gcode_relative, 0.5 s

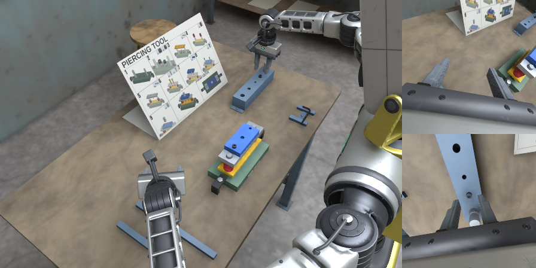R 505 -482 91, -1 0 -100, 100 -6 -1, 36. L 489 170 159, 51 -64 -57, -78 -63 0, 76. Base. Camera 115 562 879, 37 -57 -73, -84 -54 0

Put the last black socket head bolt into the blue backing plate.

T1 G91 G1 X0.0 Y1.4 Z-15.3 A-0.1 B-0.6 C0.1 S30.6
